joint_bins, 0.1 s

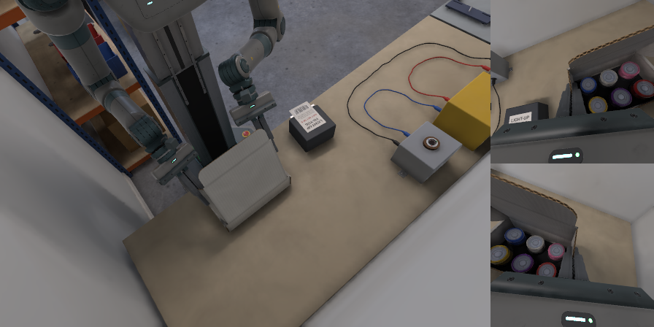R joints -27 5 -2 131 5 -56 -10, 430 -228 128, 74 9 -67, 20 -98 9, 2. L joints -2 13 -53 124 -25 -84 38, 430 25 134, 67 -7 -74, -20 -97 -9, 2. Torso joints 916. Base. Camera 818 -243 908, -45 19 -87, 60 79 -14

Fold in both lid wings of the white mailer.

124 120 130 124 125 142 131 0 122 125 129 124 116 136 141 0 128 128 128 128
